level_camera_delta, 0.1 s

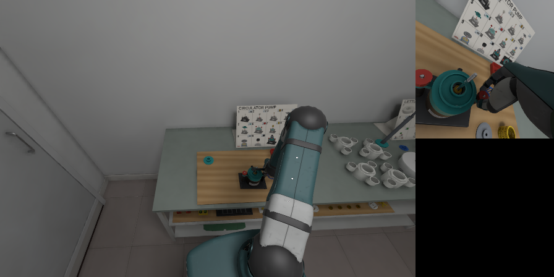R 330 872 548, 0 100 0, 38 0 93, 8, tips 8 30 124, 18 62 125, 6 44 70. Camera 1739, 0 73 68, 100 0 0

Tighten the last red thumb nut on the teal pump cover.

R505499498500501500502t509498500i497505500m500500500
